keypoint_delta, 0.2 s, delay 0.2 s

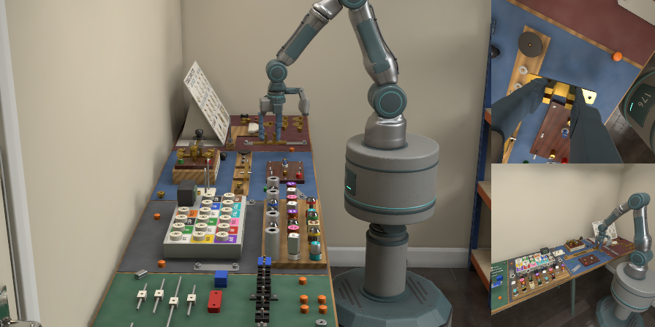R 104 775 2604, -1 100 1, 100 1 10, 41. Base. Camera 1626, 0 32 95, 100 1 0

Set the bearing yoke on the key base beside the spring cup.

R532486390509500503490500492 B500500500
